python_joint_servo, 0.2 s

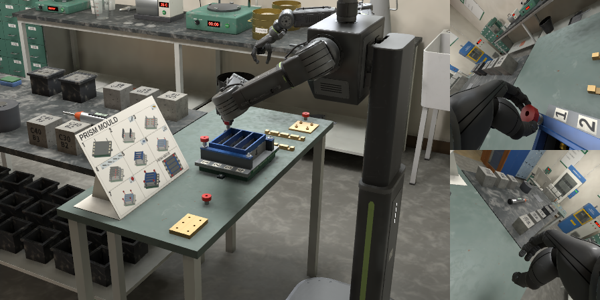R joints 78 79 -84 98 84 -49 5, 532 -405 1081, -1 0 -100, 97 26 -1, 27, tips 12 19 105, 20 59 105, 5 60 105, -8 34 55, -18 33 50. L joints 57 12 -84 84 32 -57 45, 524 -88 926, 2 0 -100, -82 57 -1, 24, tips 13 -21 104, 20 -58 105, 5 -58 105, -9 -35 47, -18 -35 43. Torso joints 841. Base. Camera -555 1891 1815, 44 -80 -41, -88 -48 -1
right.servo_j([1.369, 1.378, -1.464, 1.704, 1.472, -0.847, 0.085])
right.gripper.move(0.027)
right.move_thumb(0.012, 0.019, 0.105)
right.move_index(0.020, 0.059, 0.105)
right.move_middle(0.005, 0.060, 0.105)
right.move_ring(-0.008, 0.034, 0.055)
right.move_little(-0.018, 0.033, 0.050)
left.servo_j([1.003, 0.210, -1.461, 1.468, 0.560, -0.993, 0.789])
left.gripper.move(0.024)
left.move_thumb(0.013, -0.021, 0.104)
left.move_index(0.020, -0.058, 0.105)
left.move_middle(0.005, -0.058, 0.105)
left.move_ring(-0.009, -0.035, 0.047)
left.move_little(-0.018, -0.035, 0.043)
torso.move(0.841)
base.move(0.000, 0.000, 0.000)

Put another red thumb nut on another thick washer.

right.move_little(-0.018, 0.033, 0.049)
left.servo_j([0.996, 0.206, -1.464, 1.454, 0.552, -0.982, 0.788])
left.gripper.move(0.010)
left.move_thumb(0.014, -0.033, 0.101)
left.move_index(0.019, -0.051, 0.103)
left.move_middle(0.005, -0.052, 0.103)
left.move_ring(-0.009, -0.035, 0.048)
